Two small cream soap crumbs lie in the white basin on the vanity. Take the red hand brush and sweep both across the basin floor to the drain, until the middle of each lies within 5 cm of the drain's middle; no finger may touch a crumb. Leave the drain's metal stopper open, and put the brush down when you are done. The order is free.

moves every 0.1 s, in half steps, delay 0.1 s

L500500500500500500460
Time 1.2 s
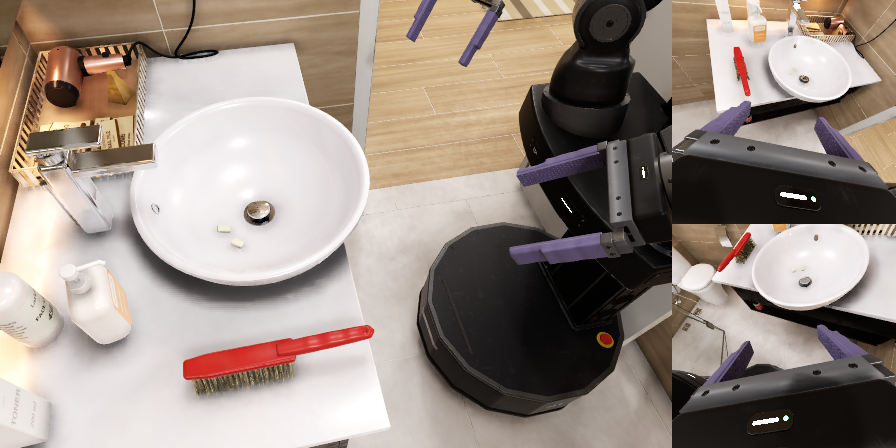C556 R554632436456574449429506570110e658546455 L564616330429568521527498596110e691551339

L487502499498502502460
L469504497497504507460
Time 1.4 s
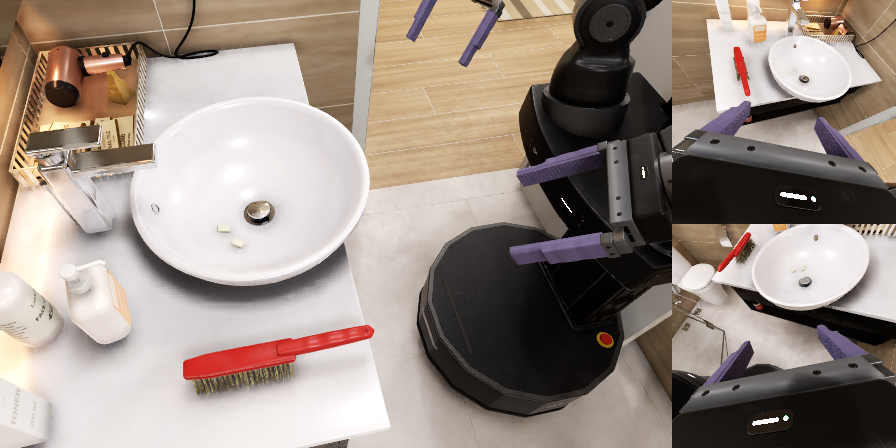C556 R554632436456574449429506570110e658546455 L564616330429568521527498596110e691551339

L445510491498506511500
L425518485499506513500
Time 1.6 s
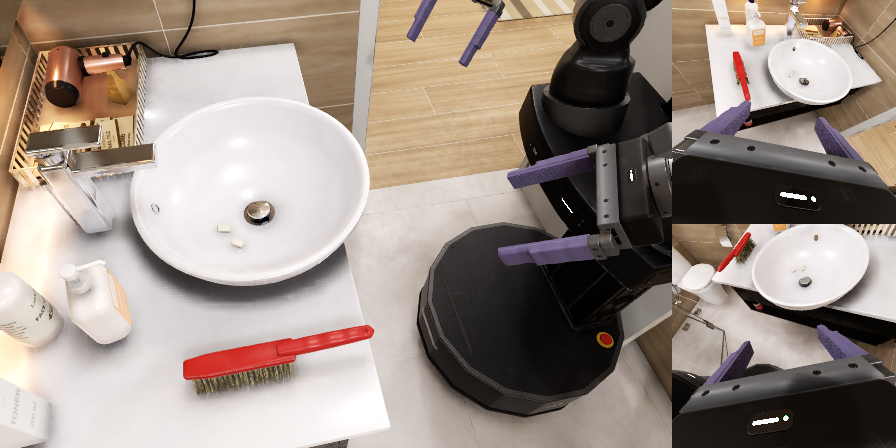C556 R554632436456574449429506570110e658546455 L559617330428566522529500596107e688550336

L414528482498502511460
L411536478497496507467
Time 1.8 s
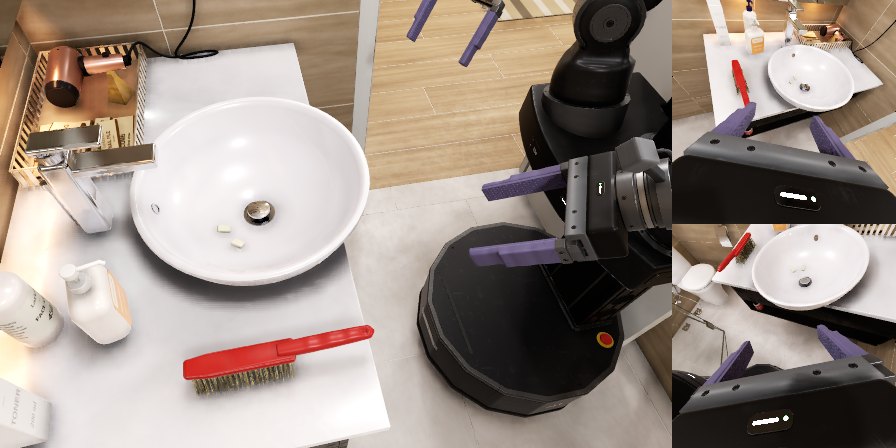C556 R554632436456574449429506570110e658546455 L550619328426563524532501595089e681548329

L413544474498490502500
L416550469500484498500
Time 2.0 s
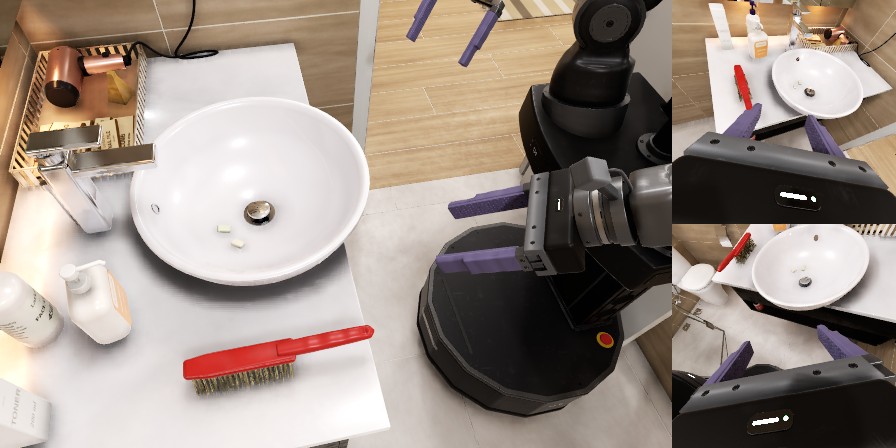C556 R554632436456574449429506570110e658546455 L540624325424562522530502595071e670546322

L421554468500480492500
L425558465499476488500
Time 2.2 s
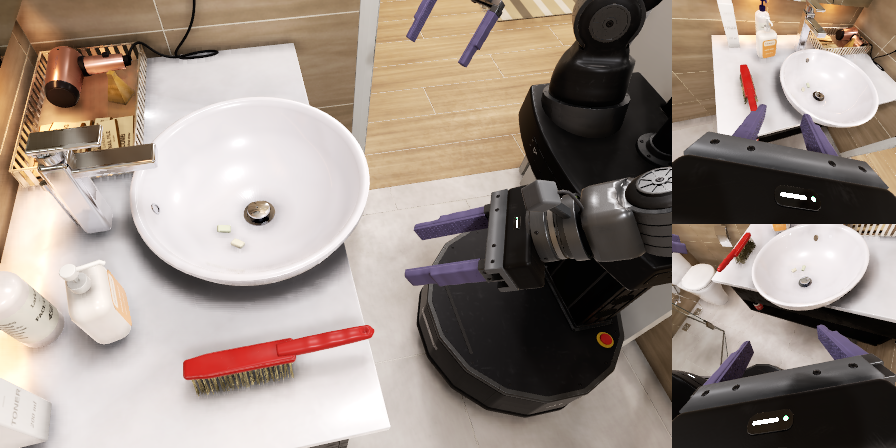C556 R554632436456574449429506570110e658546455 L531630322425564517524502597060e658545319

L431562466501472485500
L440562468501472484500
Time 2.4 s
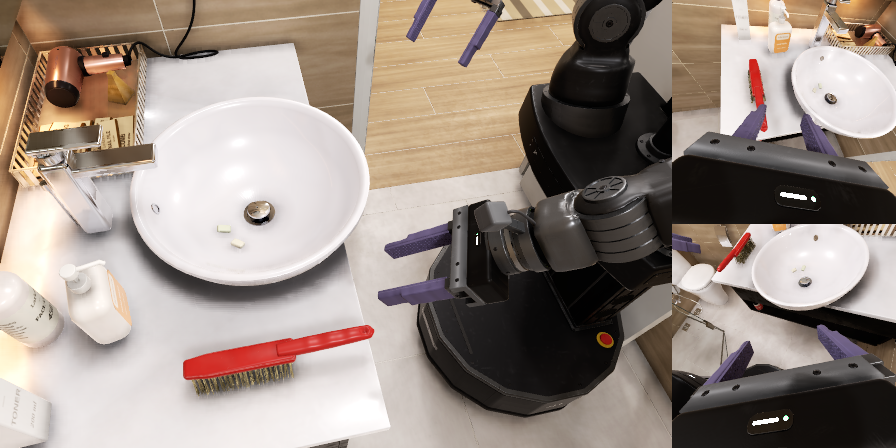C556 R554632436456574449429506570110e658546455 L523637318427568511515500599060e646545318

L449558470500472482500e398506550
L459556470500470482500e401508572
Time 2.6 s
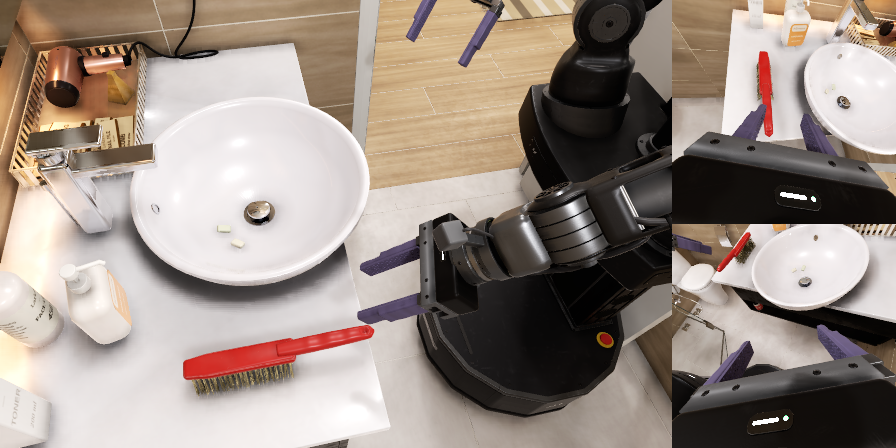C556 R553632435456574449429506570110e658546455 L516644315432573504505499600060e635546319

L470550474500472482500e412512576
L480544476500474480500e425518571
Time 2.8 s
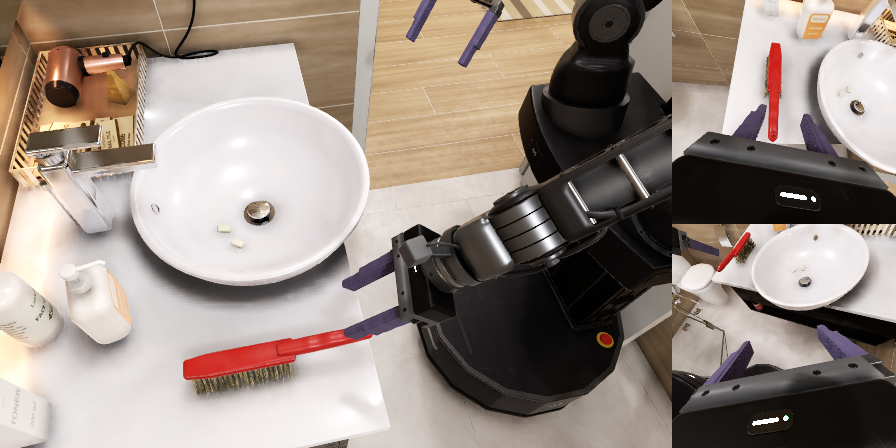C556 R553632436456574449429506570110e658546455 L512650311437578497494499600060e624547327

L490536484500478482500e441520560
L498524490499486488500e463514545
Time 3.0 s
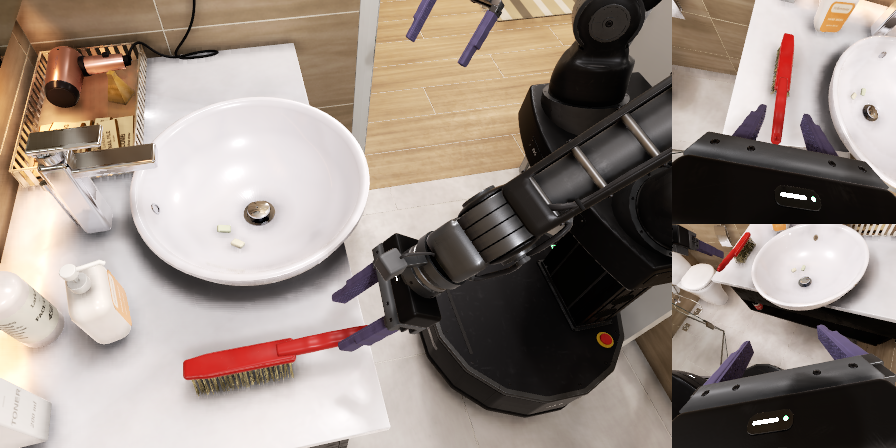C556 R553632436456574449429506570110e658546455 L510655309444583492485499599060e615549334

L501512496501492494500e479508527
L502502498
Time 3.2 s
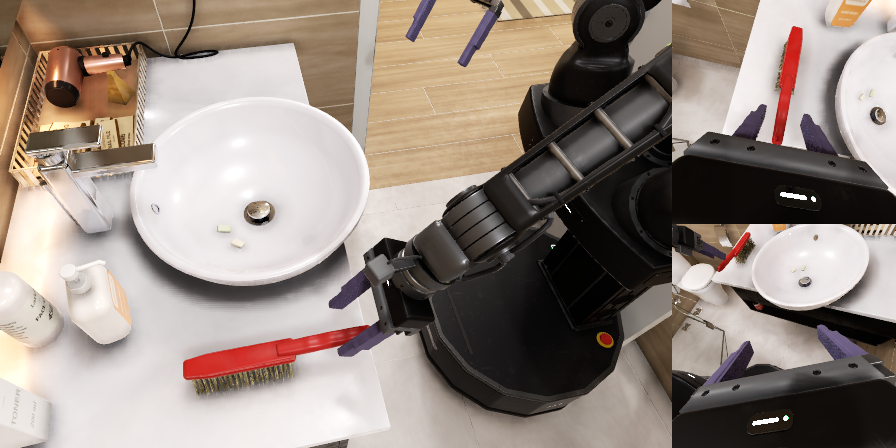C556 R553632436456574449429506570110e658546455 L510657308447584490481500598060e611551339

hold
hold
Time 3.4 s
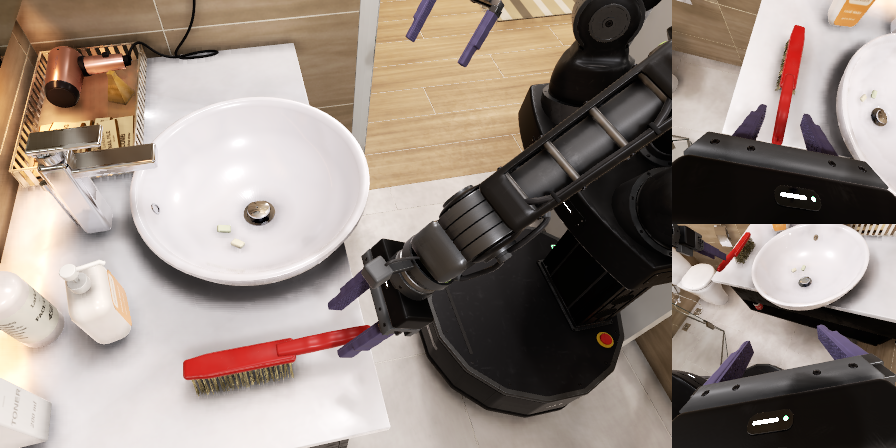C556 R553632436456574449429506570110e658546455 L510658308448585490479500598060e610551340

hold
hold
L504498499
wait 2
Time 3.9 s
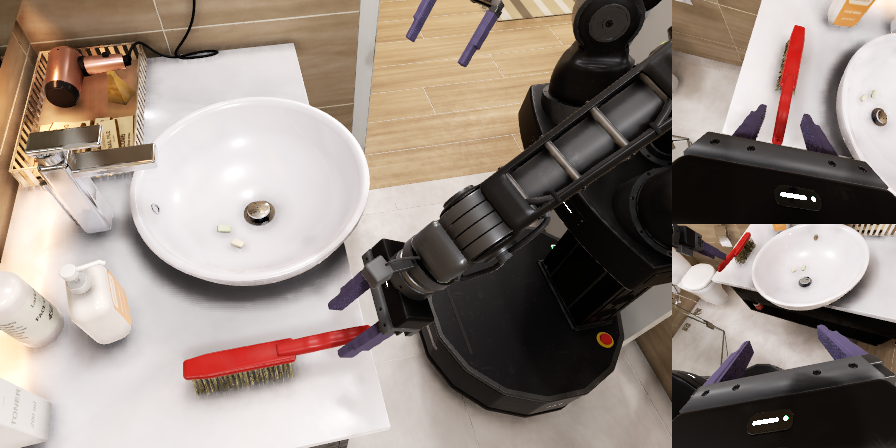C556 R553632436456574449429506570110e658546455 L510658308448585489479500598060e610551340

hold
L494516499
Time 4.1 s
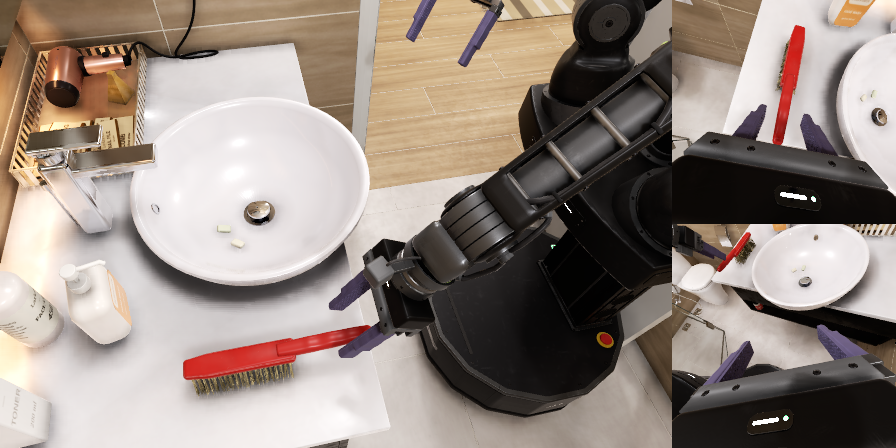C556 R553632436456574449429506570110e658546455 L510657308448585489479500598060e610551340

L485536497
L478548494
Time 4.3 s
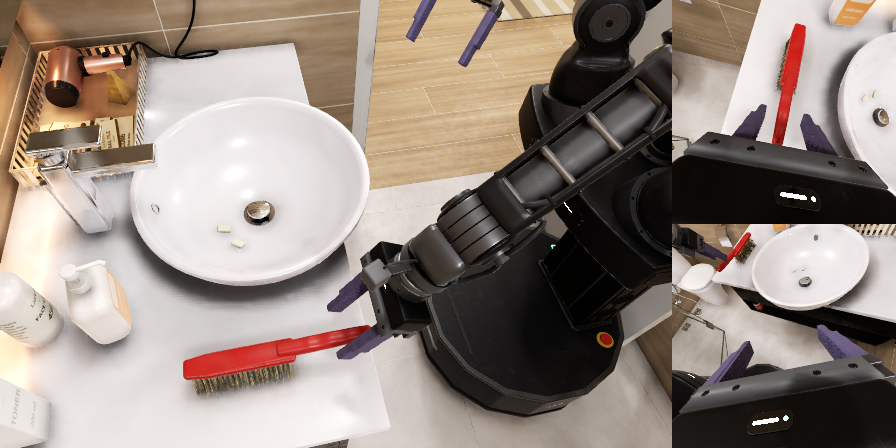C556 R553632436456574449429506570110e658546455 L509660308448585490479500598060e609552340

L476552493
L480546494
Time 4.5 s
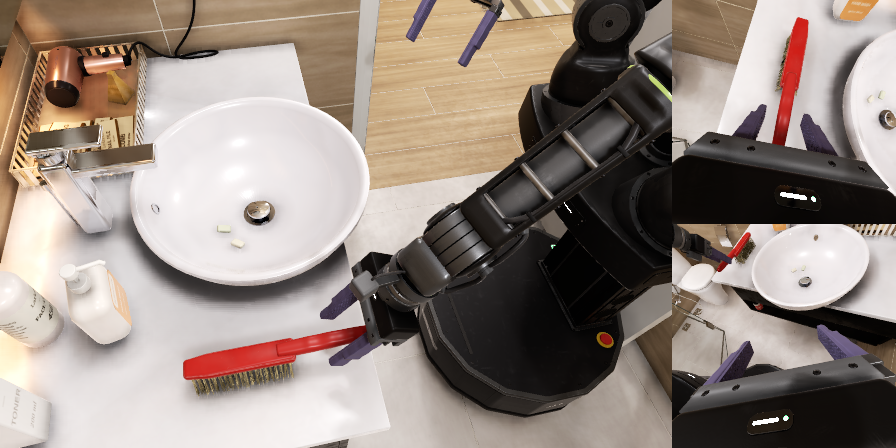C556 R553632436456574449429506570110e658546455 L506666307449585489479500598060e604555339

L485534495
L491516498
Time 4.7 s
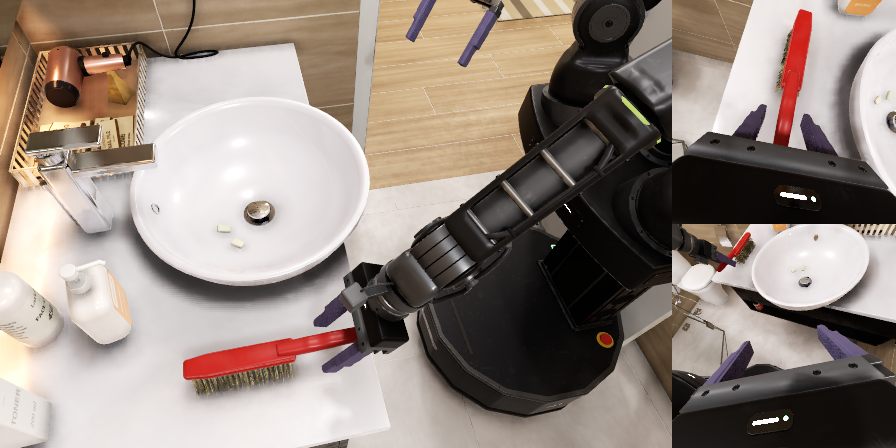C556 R553632436456574449429506570110e658546455 L504671307449585489479500598060e600558337

hold
hold
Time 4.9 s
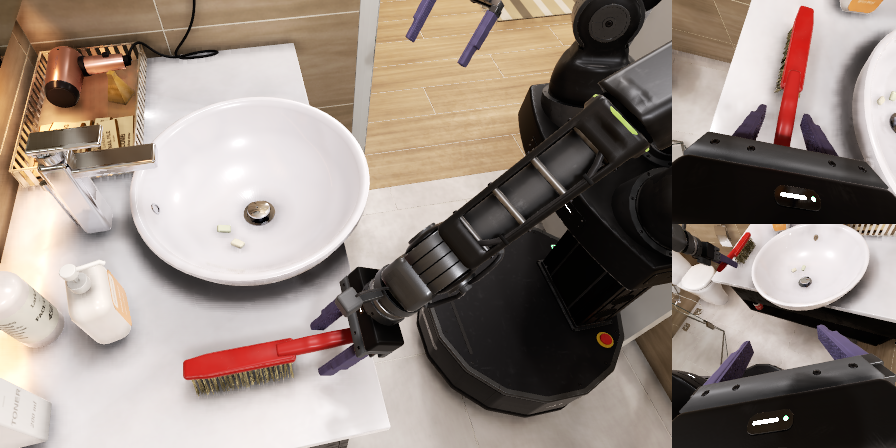C556 R553632436456574449429506570110e658546455 L503673306448585489479500598060e598560336

hold
L502498502500500500460
L502498502500500500460
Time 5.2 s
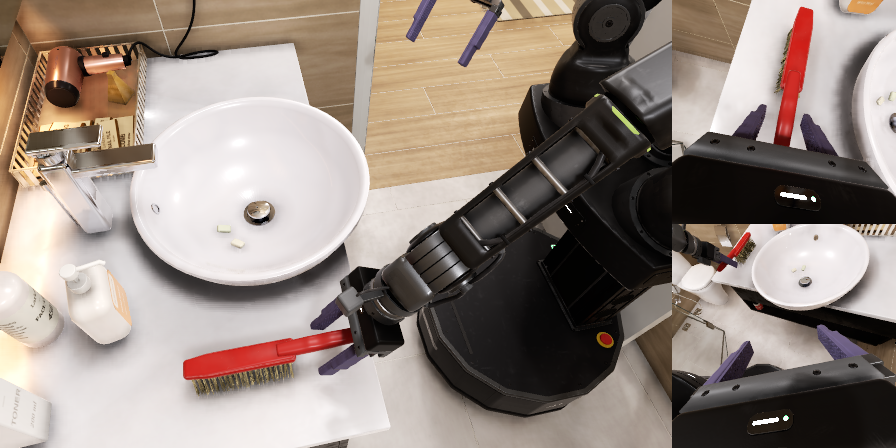C556 R553632436456574449429506570110e658546455 L503673306448585489479500598060e599560336

L502498500500500500460
hold
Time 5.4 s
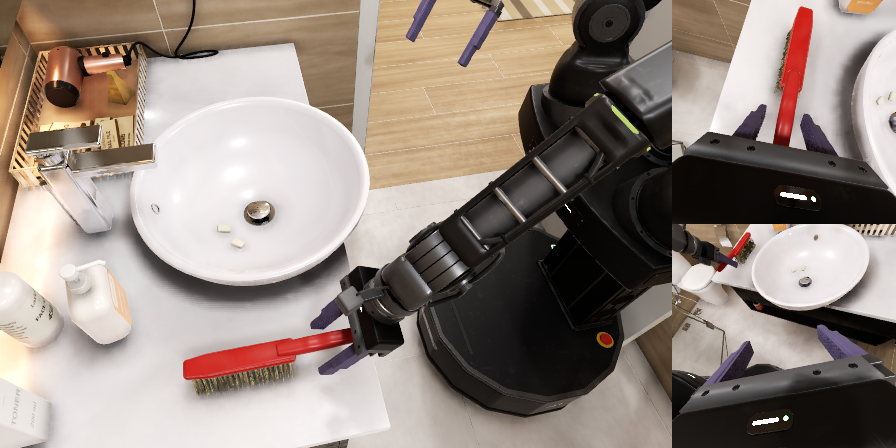C556 R553632436456574449429506570110e658546455 L503673307448585489479500598060e599560336

L502500500500500500460
L502498500500500500460
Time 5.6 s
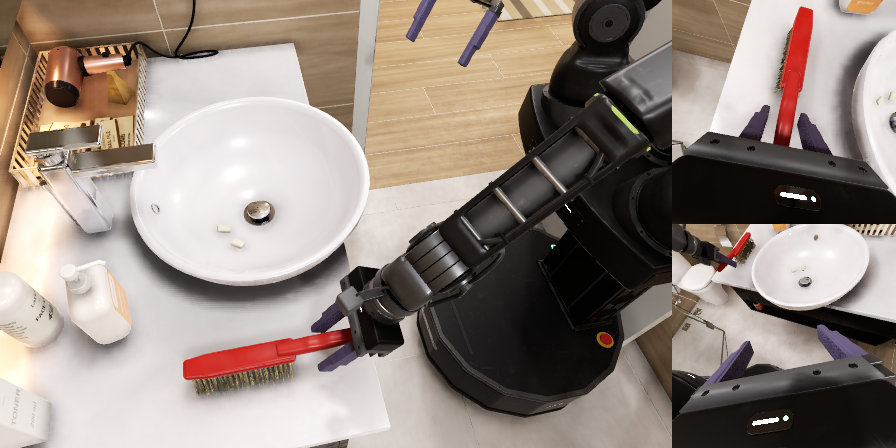C556 R553632436456574449429506570110e658546455 L503673306448585489479500598045e599560336

L502498500500500500464
hold
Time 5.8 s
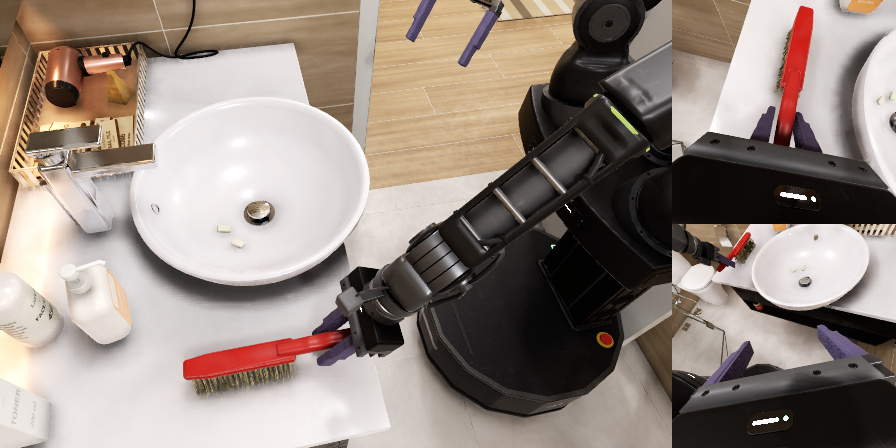C556 R553632436456574449429506570110e658546455 L503673306449585490479500598032e599560336

hold
hold
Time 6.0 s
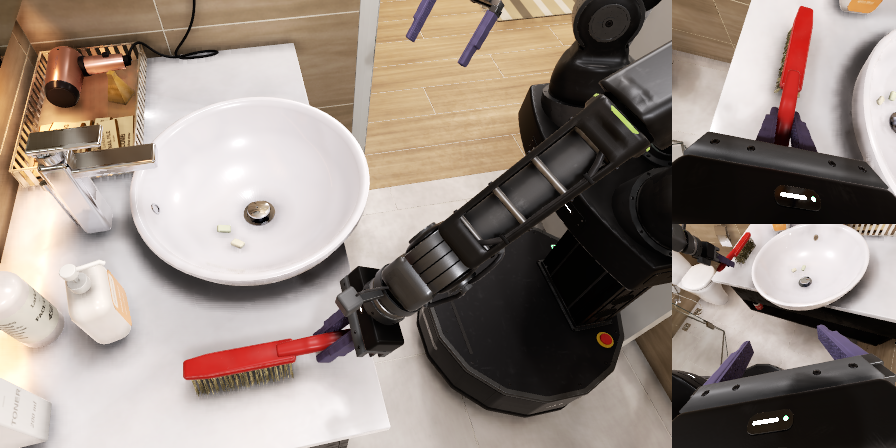C556 R553632436456574449429506570110e658546455 L503673307449585490480500598022e599560336

L502496500
L500480502
L499458506498500500500
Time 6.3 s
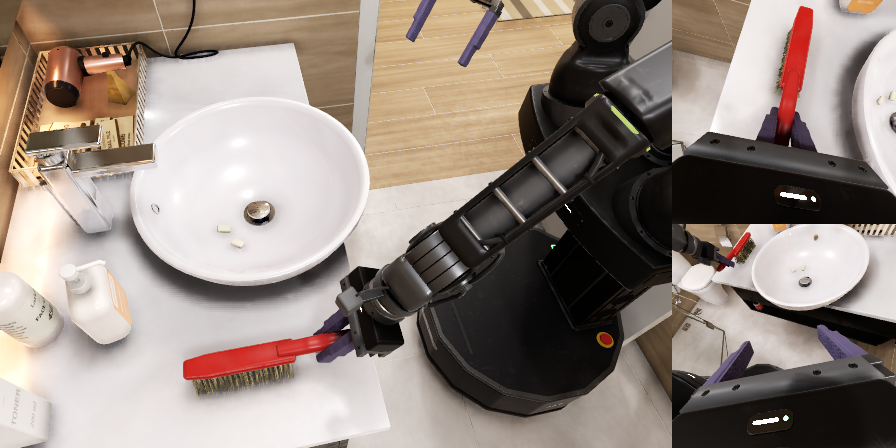C556 R553632436456574449429506570110e658546455 L503673306449585490480500598022e599560336

L496434519496506499500
L495418532491512496500
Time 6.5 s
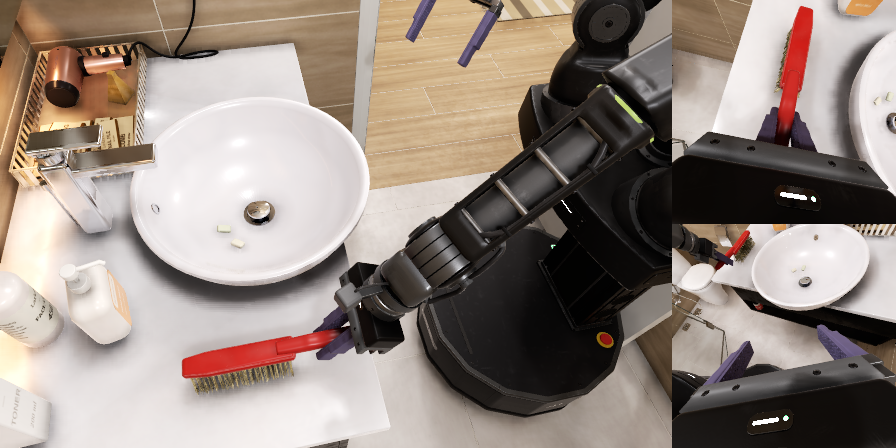C556 R553632435456574449429506570110e658546455 L503669307449586489480500598022e600558339

L491416545486518491500
L487422556483524487500
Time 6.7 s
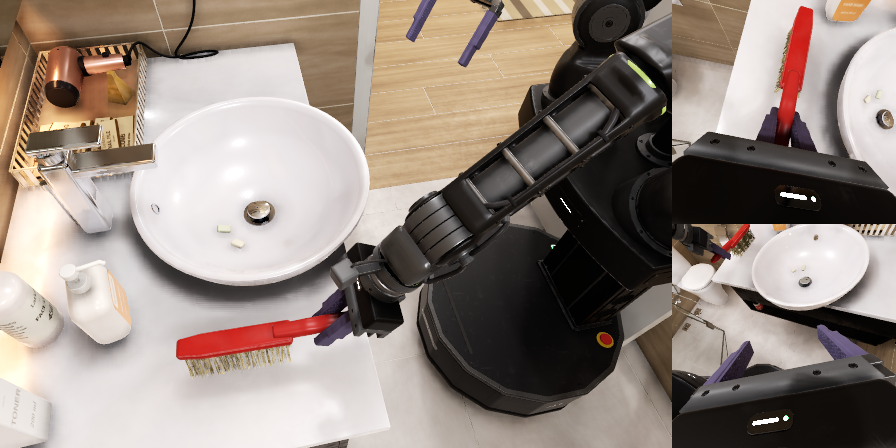C556 R553632436456574449429506570110e658546455 L502660310451586489484503599022e602556344

L486434560483526487500
L487444562483526487500
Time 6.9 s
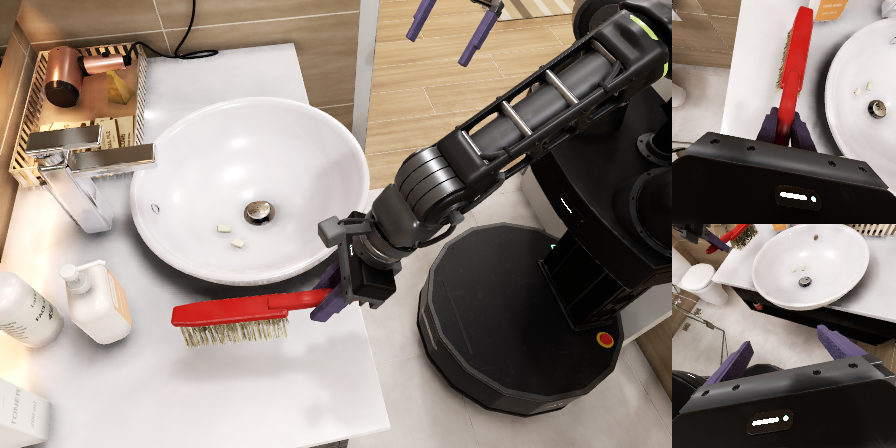C556 R553632436456574449429506570110e658546455 L501652317455589488493510599022e604555350

L485454565483526487500
L484464569483526487500
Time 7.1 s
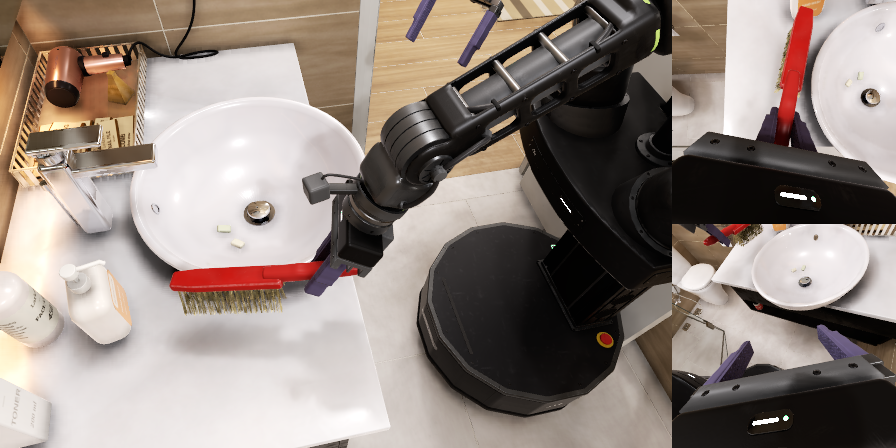C556 R553632436456574449429506570110e658546455 L499646323459590487504516599022e604555355

L485480573483526487500
L483494575483526487500
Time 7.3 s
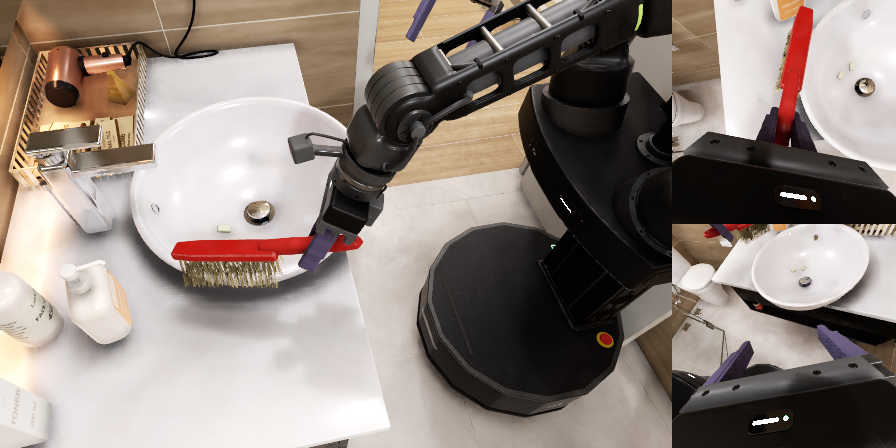C556 R553632436456574449429506570110e658546455 L498642331463592485515522596022e602557359

L484520571483526487500
L487546562483526487500
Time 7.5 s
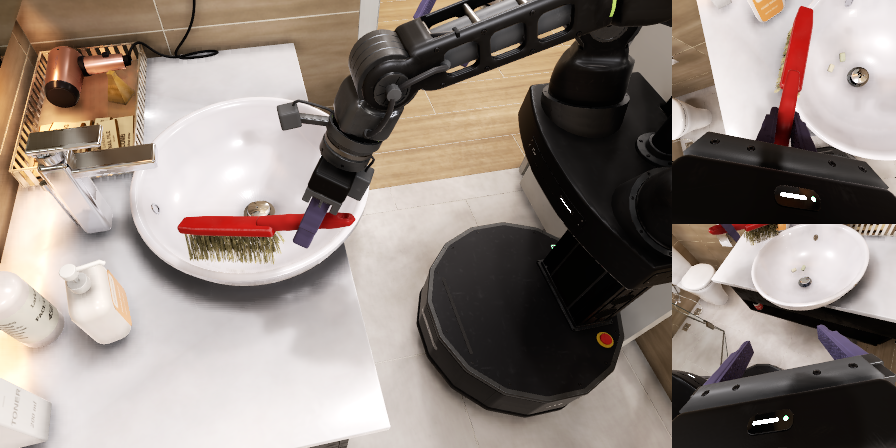C556 R553632436456574449429506570110e658546455 L496641339467593482526527593022e600560364

L491566543485522489500
L495574526490518492500
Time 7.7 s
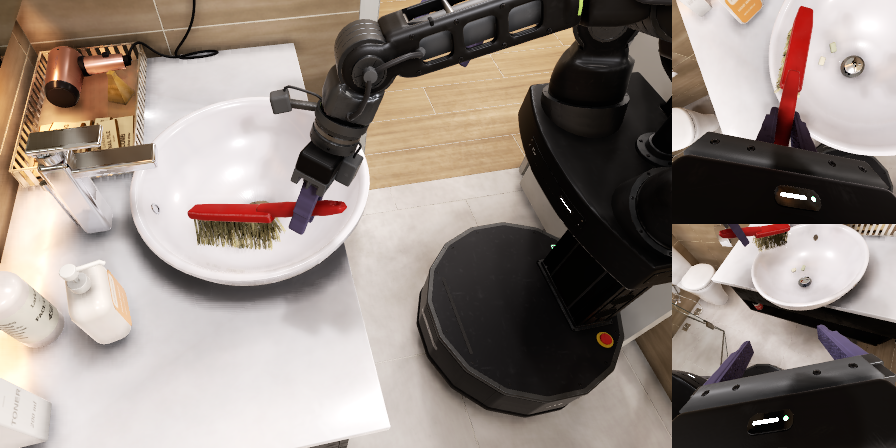C556 R553632436456574449429506570110e658546455 L494646347471593478537532587022e596565368

L498560511495510497500
L501538504
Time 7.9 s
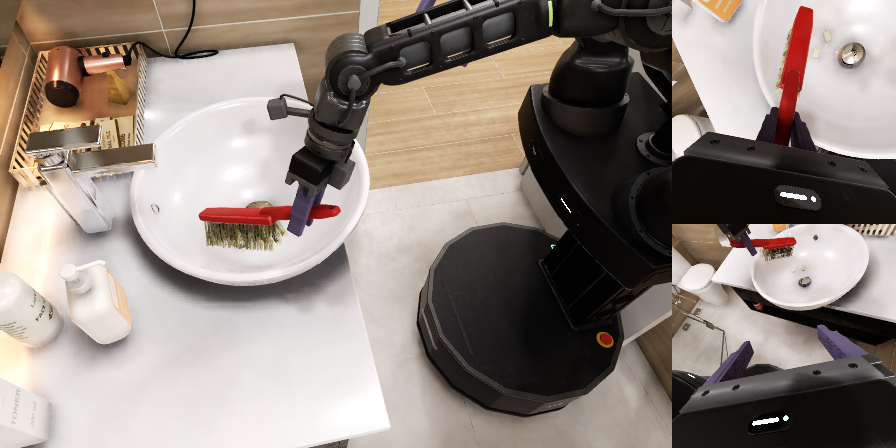C556 R553632436456574449429506570110e658546455 L493655350474593476545534583022e593570371

L502516502
hold
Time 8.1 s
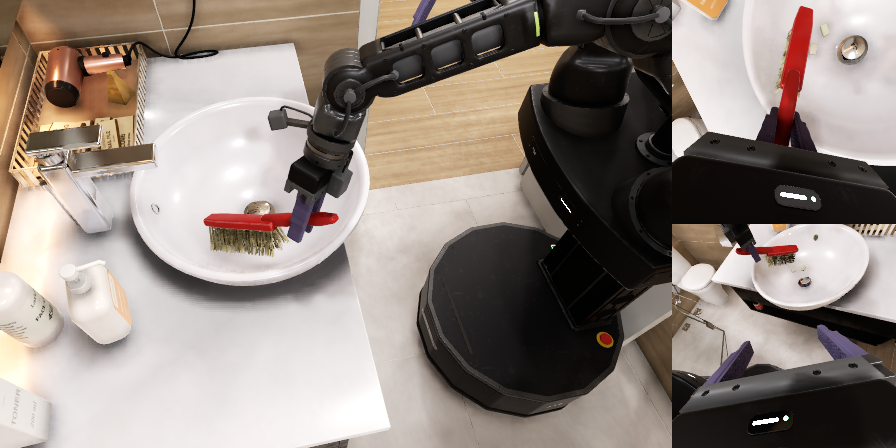C556 R553632436456574449429506570110e658546455 L493659350474593476546534582022e592572371

hold
hold
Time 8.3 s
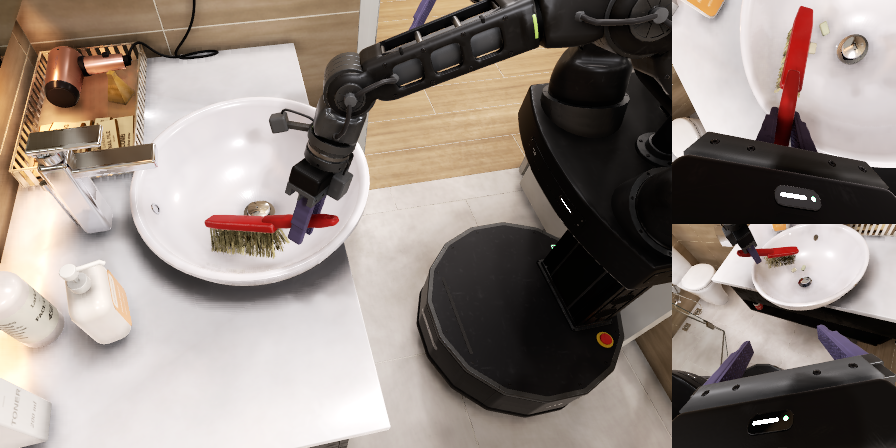C556 R553632436456574449429506570110e658546455 L493661351474593476546534582022e592572372

L502496498500502502500
hold
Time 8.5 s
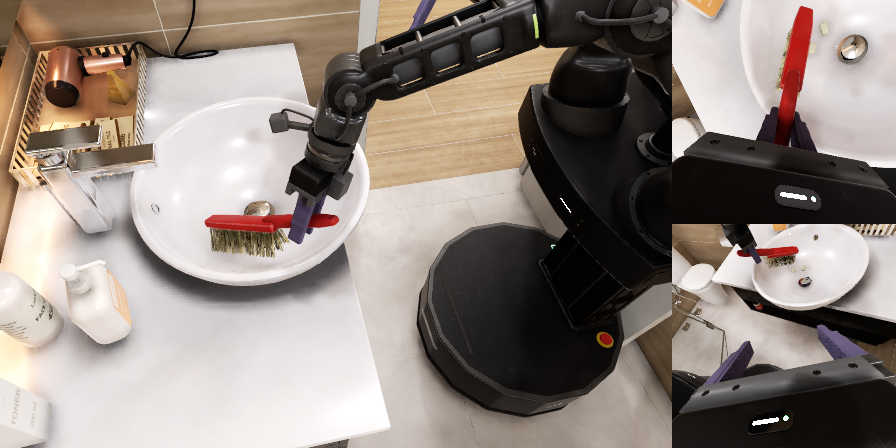C556 R553632436456574449429506570110e658546455 L493661350474593476546534582022e592572372

L502504498
L502514498
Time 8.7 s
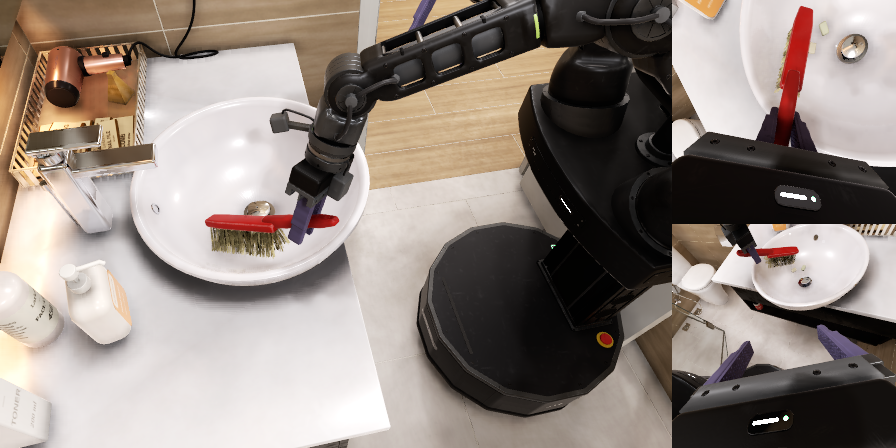C556 R553632436456574449429506570110e658546455 L493661350473593476547534581022e592572371

L503522497
L504524499
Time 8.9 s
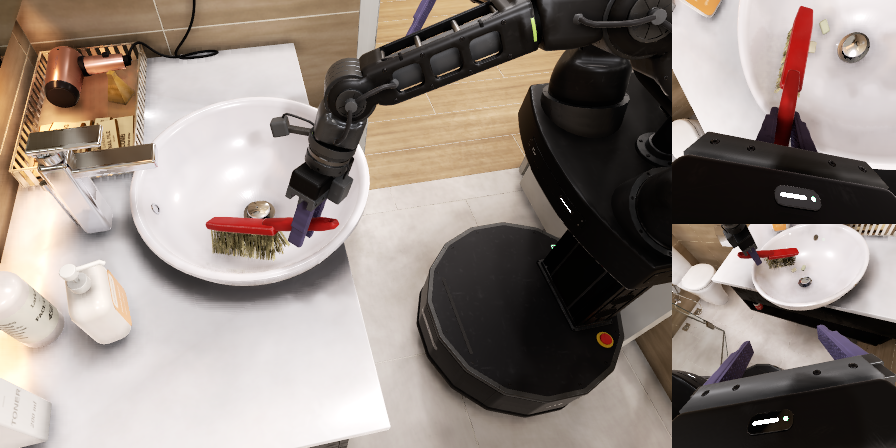C556 R553632436456574449429506570110e658546455 L493663350473593476547534581022e592572372

L506522507
L512516516
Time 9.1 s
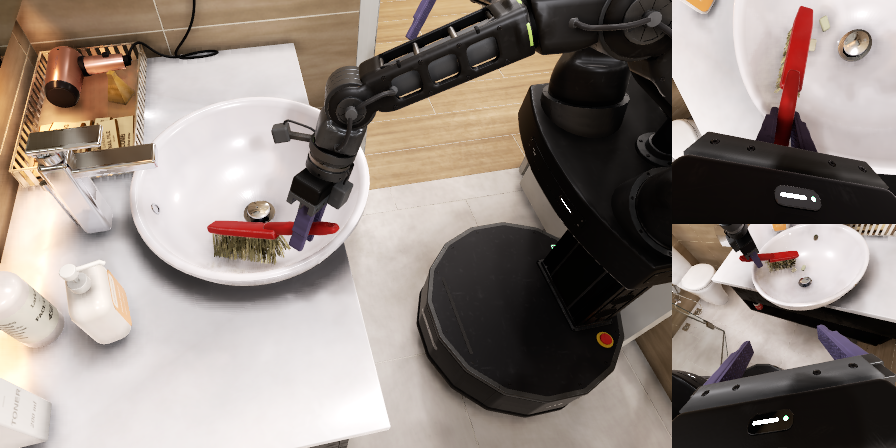C556 R553632436456574449429506570110e658546455 L494666350473593476547534582022e591573372

L513510524502500502500
L516508529504498499500
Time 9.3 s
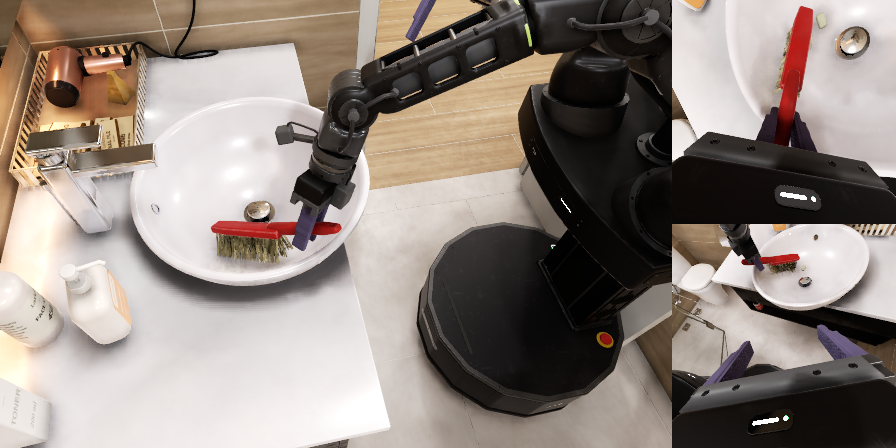C556 R553632436456574449429506570110e658546455 L495668352473593476547534582022e592574373

L518508529505498497500
L515506523511500494500
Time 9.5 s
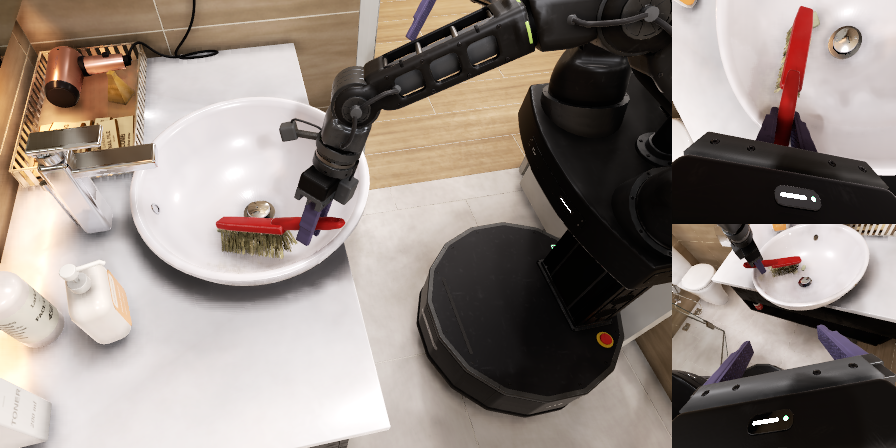C556 R553632436456574449429506570110e658546455 L496669356474594477546533582022e592574374

L515504521512500491500
L512504520515500493500
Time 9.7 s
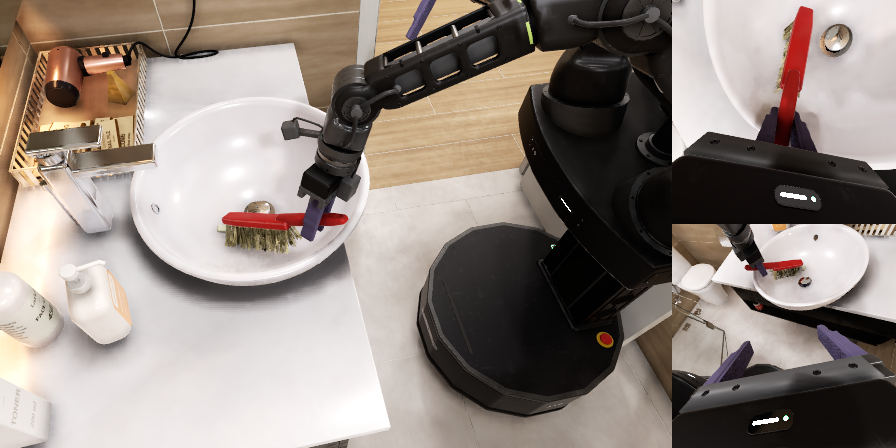C556 R553632436456574449429506570110e658546455 L498670359477596482547528584022e592573374

L512502518513500493500
L511498514511500494500
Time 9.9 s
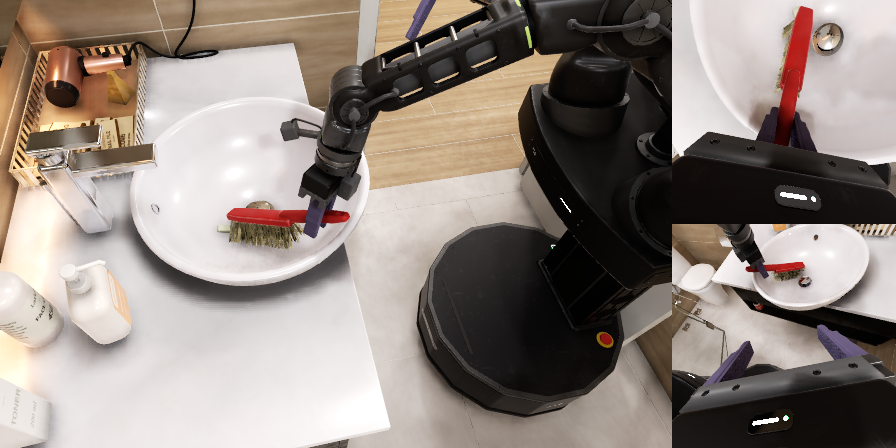C556 R553632436456574449429506570110e658546455 L499671361480597487548522585022e592573372

L508496510507500496500
L505496505
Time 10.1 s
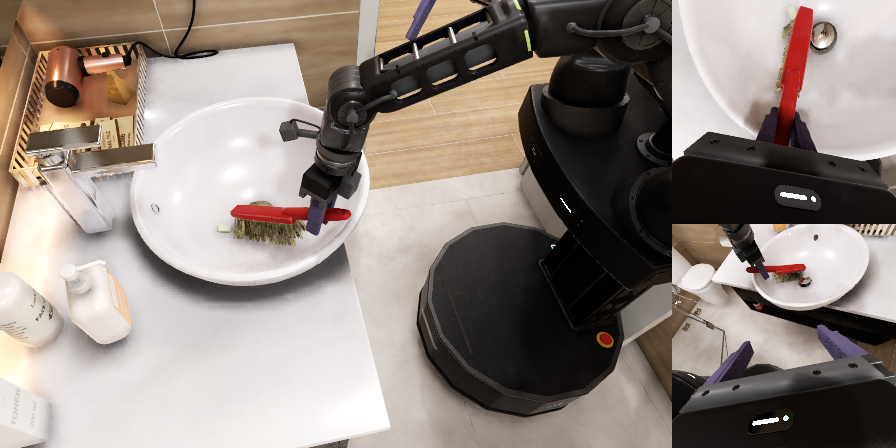C556 R553632436456574449429506570110e658546455 L500671362482598489549518585022e591573370

L502494502
L499488496498502502500
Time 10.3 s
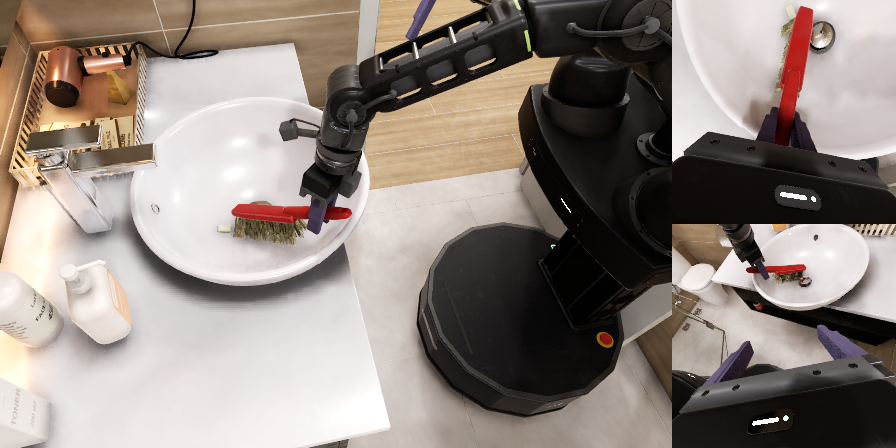C556 R553632436456574449429506570110e658546455 L500671363483598490548517586022e591573370

L494476489495502505500
L487462486495504505500
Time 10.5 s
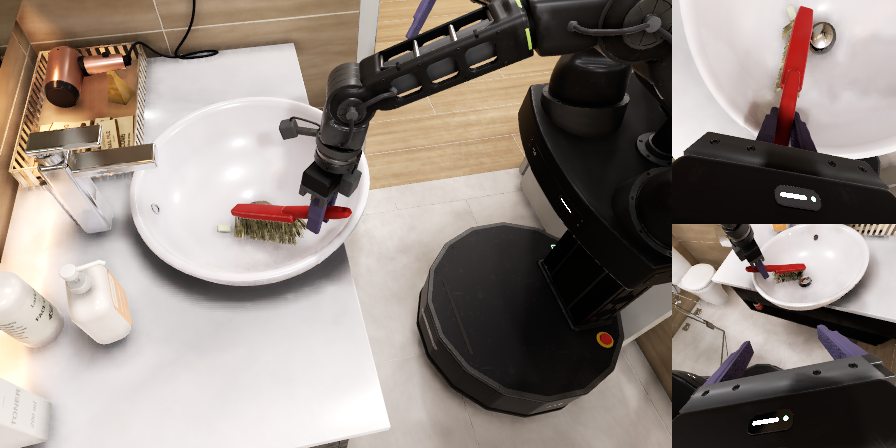C556 R553632436456574449429506570110e658546455 L500670362482598489549519585022e591573370

L471454480495510507500
L450458468492518512500
